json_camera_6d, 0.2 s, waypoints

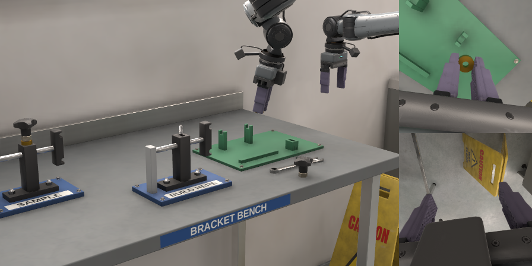R 461 -159 2295, 1 96 28, 68 -21 71, 94. L 166 -71 1816, -19 92 36, 38 -27 89, 21. Base. Camera 557, -1 -96 -28
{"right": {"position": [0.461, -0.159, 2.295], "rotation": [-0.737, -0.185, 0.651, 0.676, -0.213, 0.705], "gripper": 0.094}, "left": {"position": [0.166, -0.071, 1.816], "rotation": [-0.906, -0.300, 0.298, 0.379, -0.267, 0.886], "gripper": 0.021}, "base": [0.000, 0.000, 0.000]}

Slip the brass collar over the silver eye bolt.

{"right": {"position": [0.460, -0.159, 2.295], "rotation": [-0.737, -0.185, 0.651, 0.676, -0.213, 0.705], "gripper": 0.094}, "left": {"position": [0.142, -0.105, 1.769], "rotation": [-0.907, -0.296, 0.298, 0.377, -0.262, 0.888], "gripper": 0.000}, "base": [0.000, 0.000, 0.000]}
